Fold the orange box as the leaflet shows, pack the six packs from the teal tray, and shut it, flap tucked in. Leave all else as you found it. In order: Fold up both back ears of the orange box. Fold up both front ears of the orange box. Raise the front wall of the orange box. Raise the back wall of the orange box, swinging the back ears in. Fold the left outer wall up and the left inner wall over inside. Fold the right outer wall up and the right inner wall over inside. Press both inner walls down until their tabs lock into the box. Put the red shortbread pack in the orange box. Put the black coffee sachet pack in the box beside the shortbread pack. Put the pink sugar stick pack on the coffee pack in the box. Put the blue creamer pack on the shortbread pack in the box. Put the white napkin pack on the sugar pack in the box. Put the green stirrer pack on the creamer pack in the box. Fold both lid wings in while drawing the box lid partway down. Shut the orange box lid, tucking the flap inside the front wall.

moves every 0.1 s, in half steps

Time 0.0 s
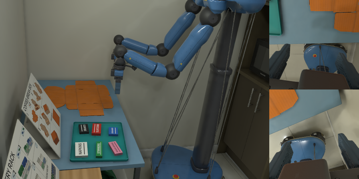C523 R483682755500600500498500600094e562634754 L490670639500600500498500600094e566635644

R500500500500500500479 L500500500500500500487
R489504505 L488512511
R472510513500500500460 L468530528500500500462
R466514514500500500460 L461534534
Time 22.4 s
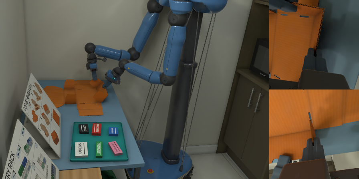C523 R447692726517598504475500597002e510646751 L464698708445582516583551521004e564651657

hold
L498504502502500496500
hold
hold
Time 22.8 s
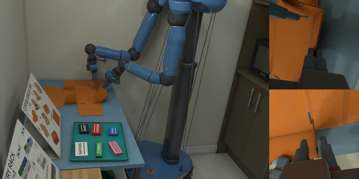C523 R447694726518598504475500597026e511646751 L463698709446582516583551521004e563651658

hold
R496496500500500504505
R470474495494498520500
R444456487491494532508 L500504500502500496500
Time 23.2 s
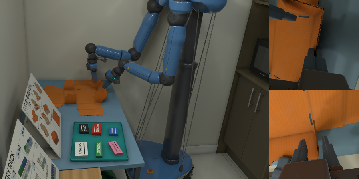C523 R444691725510599502475500597031e512646751 L463698709446582516583551521004e563651658

R444466487493474522500 L496502498506500484500
R454486489498452508509 L490500496509500470500
R456498491500444502500 L484500496509500464500
R456502489500444500509 L484502496509500464500
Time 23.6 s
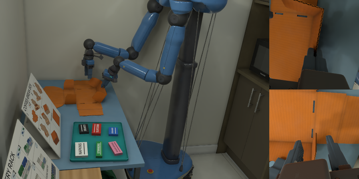C523 R433687723500600500447500585048e506644750 L461697708460589520590536523005e556651661

R458502489500444500500 L486502494509500462500
R460502489500442500508 L486504494509500462500
R458502489500442500500 L486506494509500464500
R456500489500444500509 L488510494507500466500
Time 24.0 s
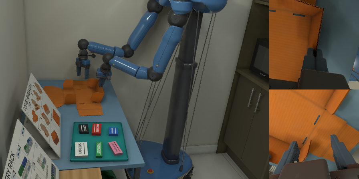C523 R424687720500600500415500553065e498640747 L458695708483595526596510524005e542648665

R458502489500444500500 L492516496505500478500
R456502489500442500509 L498522498
R456502491500442500500 L502524498
R458502491500444500509 L504526498
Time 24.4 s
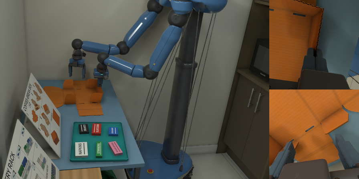C523 R416687718500600500401500517083e489634744 L457695707491595528597502524005e537647666

R456502489500444500500
R458502489500448500500
R472504495498468502500
hold
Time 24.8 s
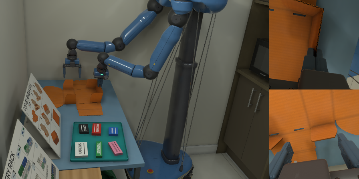C523 R407687716500600500403500476092e483628742 L457695707491595528597502524005e537647666

R498502500500498500500
hold
hold
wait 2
R494504500
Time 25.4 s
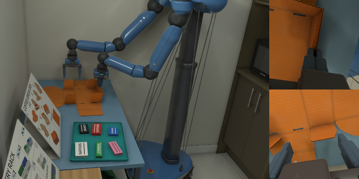C523 R408687716500600500403500475092e483628742 L457695707491595528597502524005e537647666

R492506500
R492506500
hold
hold
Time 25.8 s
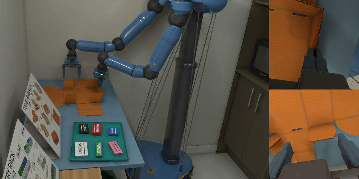C523 R407688716500600500403500475092e482628742 L457695707491595528597502524005e537647666

R490528496
R484556496
R484564496500498500500
R486558496500498500494
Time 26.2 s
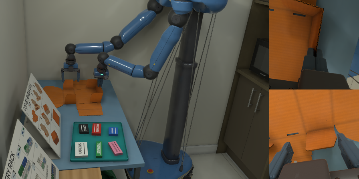C523 R405697716500600500403500475092e479625741 L457695707491595528597502524005e537647666

R494536498
R504512502
R510492504500500500504
R516484506
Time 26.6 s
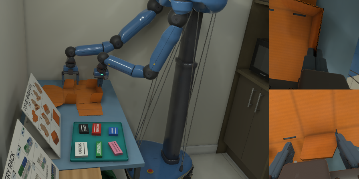C523 R405701716499600500403499475087e480625741 L457695707491595528597502524005e537647666

R524480507
R530480509
R538480511
R546482513502500494490
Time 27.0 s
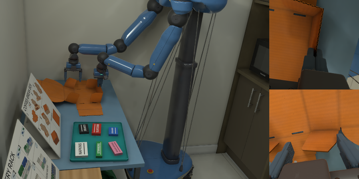C523 R410694717497600499403497474088e487632743 L456695707491595528597502524005e537647666

R552486515
R556492515
R556502517502500492489 L506526498500500494500
R552508515502500494482
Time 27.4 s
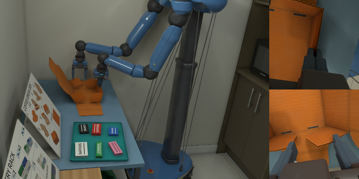C523 R421690720498600500403498474073e497639747 L457695707491595528597502524005e537647666

R544514513
R536518511
R526520507
R518522506
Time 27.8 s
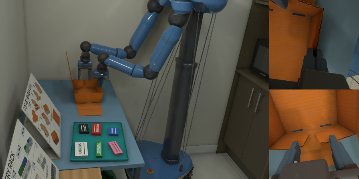C523 R428691722498600500403498474060e503643749 L457695707491595528597502524006e537647666

R516526504 L500524498
R514528504 L498524498500500496516
R512528504500500494500
R512528504500500494504
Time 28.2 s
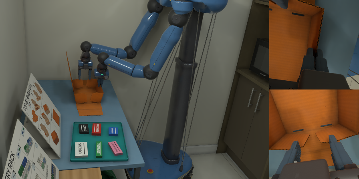C523 R428691722498600500403498474059e503643749 L457696707492596528597501524014e537647666

R512528504500500494504
R512528504500500496503
R512528504500500498503 L500498500
R512528504500500498503 L500492498
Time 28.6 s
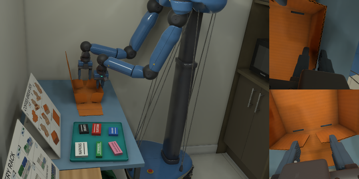C523 R428691722498600500403498474061e504643749 L457698707493596528597500524022e537647666

R512528504500500496503 L500462488500496498500
R512528504500500496503 L497434472498488498496
R512528504500500496503 L497450442496468494500
R512528504500500498503 L500480412494450490493
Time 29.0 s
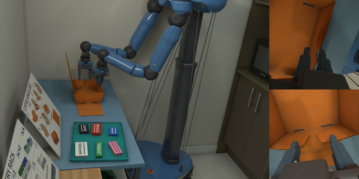C523 R429691722499600500403499474061e503643749 L457688700491596526593499536018e538647664

R510530504500500498503 L500496396494442488500
R510530504500500498503 L498500394494442488497
R512530504500500496503 L498502392494442488500
R512530504500500496503 L498504392494442488497
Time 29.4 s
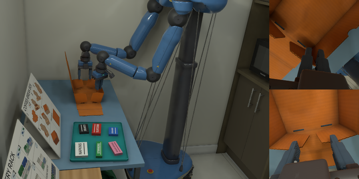C523 R429691722499600500403499474063e503643749 L457687673490598517564493577008e540648659

R512530504500500498497 L497506392492442490500
L498510394492444490500
L498522396492444488500
L496534400494444488500
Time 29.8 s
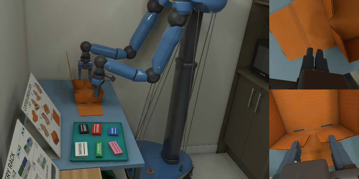C523 R429691722499600500403499474058e504643749 L457690650493599508524494597008e539648655

L496542404494446490500
L498546404492446490493
L498548402492446490500
L496544410494450490500
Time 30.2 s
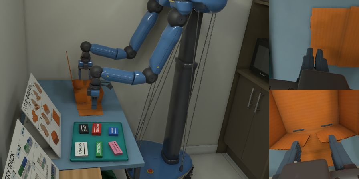C523 R429691722499600500403499474058e504643749 L457699631498600502488498599008e535646649

L497526446496470494500
L498508482
hold
hold
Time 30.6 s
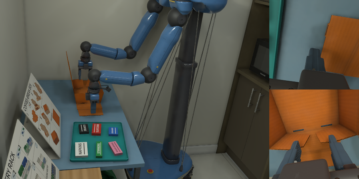C523 R429691722499600500403499474058e504643749 L457703623500600500474500597000e533645647

hold
hold
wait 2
L496502502
hold
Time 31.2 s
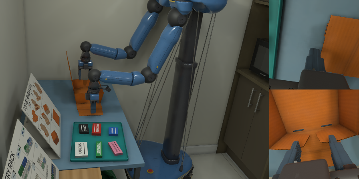C523 R429691722499600500403499474058e504643749 L457703624500600500475500597000e533645647

L496500502
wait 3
R510528504500502498492
R508528504500502498486
R508528502500500500500
R506526502498500502481
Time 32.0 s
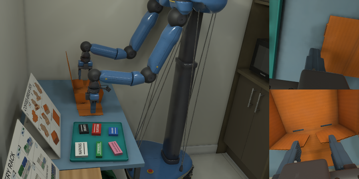C523 R429691722498600500403498474052e504643749 L457703624500600500475500597000e533645647

R504524502498500504500
R502518502498500506500
R504516502498500506500
R504518502498500504500
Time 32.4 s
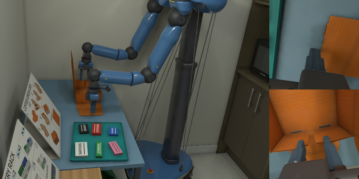C523 R428692722493600498404493474038e507644750 L457703624500600500475500597000e533645647

R504518502498500504500
R506518502498500502503
R506518502500500500503
R506518502500500498503
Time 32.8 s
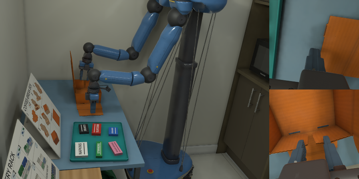C523 R428692722489599497404489474037e508645750 L457703624500600500475500597000e533645647

R508518502500500498503
R508520504502500498503
R508520504502500496497
hold
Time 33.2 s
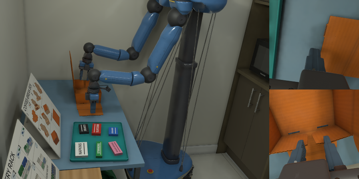C523 R428692722489599497404488474038e508645750 L457703624500600500475500597000e533645647

hold
R508520502500500496507
hold
hold
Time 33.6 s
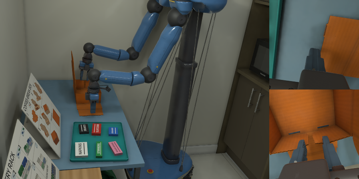C523 R428693722489599497404489474034e509645750 L457703624500600500475500597000e533645647

L496524500
L492544502
L494538506
L496522508
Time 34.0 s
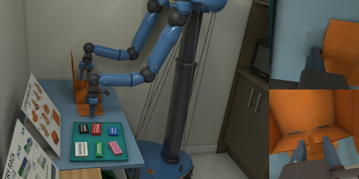C523 R428693722489599497404489474034e509645751 L456710625500600500475500597000e532645647

L496512512
L494502512
L496492512506500502500
L496480508512500504500
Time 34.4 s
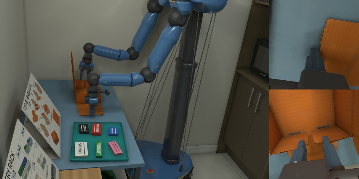C523 R428693722489599497404489474034e509645750 L455709626499600503474497597000e532645647

L496472508520500506500
L496470510524500507500
L494472516528500507500
L492476520530500507500
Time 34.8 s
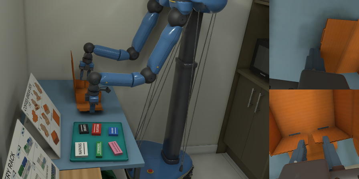C523 R428693722489599497404489474035e509645750 L455703628494598521475478594000e532645645

L493480522530500507500
L491484528528500507500
L489488538524500505500
L485492546522500505500
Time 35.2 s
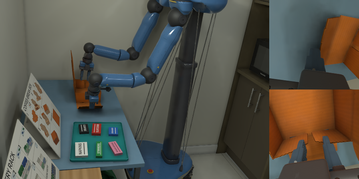C523 R428693722489599497404489474035e509645751 L453699634489591539476460588000e532644643

L481488550522496513500
L479482548521492524514
R502512502 L481474548519488528507
L481470546519484528525
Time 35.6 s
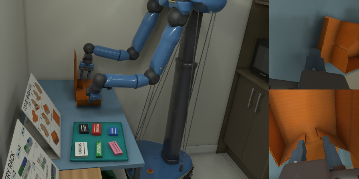C523 R428694722490599497404490474036e509645751 L450695643474583549479445581000e538647646

L481470542519484528500
L481472538517484528532
L479476539513480526500
L477480543509478526540
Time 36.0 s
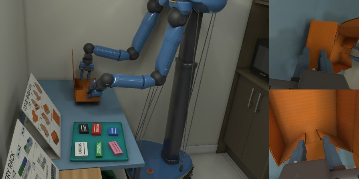C523 R429694722490599498404490474036e509645751 L445688653449568552481432570028e548650650

L477486549505480524540
L477490553498482520527
L477496557496486514500
L479500558494490510500
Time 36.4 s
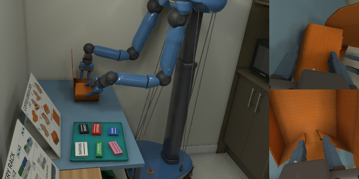C523 R428694722490599497404490474036e509645751 L441686663435561545482429568062e556651655

L487510540484494502500
L494522516472498495495
L496528506466500491500
L498526504464500489492
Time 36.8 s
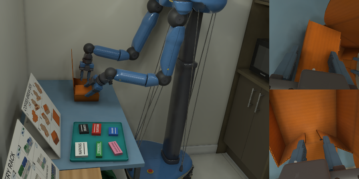C523 R428694722490599497404489474036e509645751 L439690669435571529478447582061e557651656

L498524504464500489500
L498526504464500489494
L498528500464500489500
L500542498462500487491
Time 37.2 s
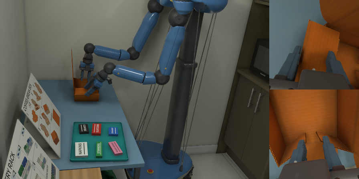C523 R429693722489599497404489474035e509645751 L439691670439578510476470592052e554651658

L500556496460500483500
L502570492458500481487
L504586486456498479500
R490508498500500498500 L490508498502500498500
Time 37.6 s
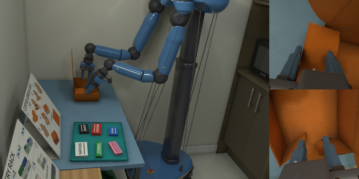C523 R430693722489599497404488474036e509645751 L439690670440580495476488596049e550650659

hold
R490506498 L482514496500500498508
hold
hold
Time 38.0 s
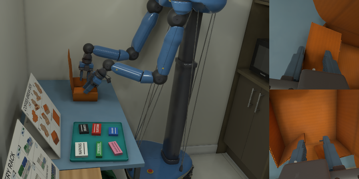C523 R428694722490599497404489474036e508645751 L437690670439579501476481595040e551651659

hold
hold
hold
hold
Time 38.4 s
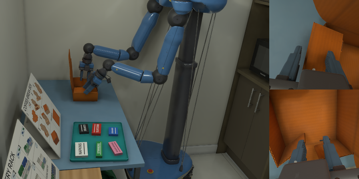C523 R428694722489599497404489474036e509645751 L437690670439579500476482595050e551650659

hold
R500488508500502498513
R498472518502504496526
R497476532504508490500
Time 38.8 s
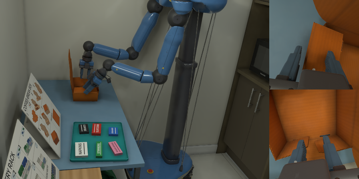C523 R428690724492600498403491476037e508645751 L437690670439579499476482595050e551650659

R497492542504510484530
R497508536504508488500
R497518522502506494500
R500520510502502496494
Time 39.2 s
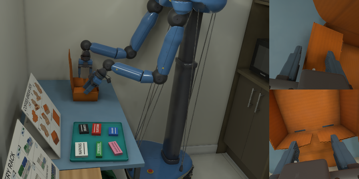C523 R428691731499600500402499482066e504644752 L437690670439579499476482595050e551650659

R504518504
R508522502500500500500
R512524502500500500505
hold
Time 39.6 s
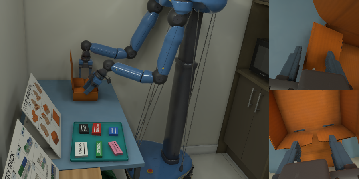C523 R428692731499600500402499481058e504644752 L437690670439580499476482595050e551650659

R510522502
R510522502
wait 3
R510520502 L494510502514506496505
L486508508528510495508
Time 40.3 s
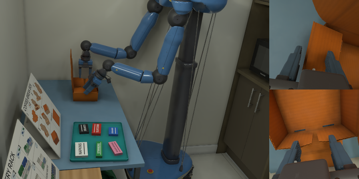C523 R428692731499600500402499481058e504644752 L437690671440580504478478595050e551650659

L482506512532510499500
L480508518530510501507
R510520502 L487512526518506500500
L491518532504502500494
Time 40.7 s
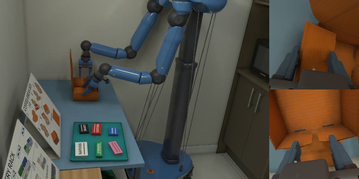C523 R428692731499600501402499481059e505644752 L434692674441578524483460590058e548650658

L495524524488500498500
L498526510476500495490
L500524504470500493500
L500524500468500495495
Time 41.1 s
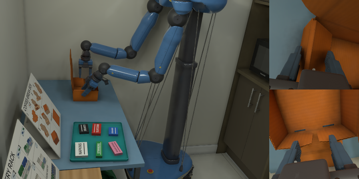C523 R428692731499600500402499481059e505644752 L433697677444582511483475595049e545649660

L500522498468500495500
L500524498470500493494
L500526496470500493500
L500524494470500495487
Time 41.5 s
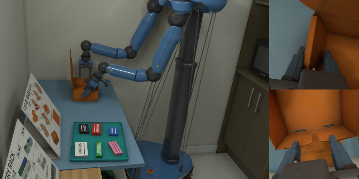C523 R428692731499600500402499481059e505644752 L433702677448585491482499598039e541648663

L502518488476500497500
L502516492486502496490
L502510490496500498490
L500506494504500500490
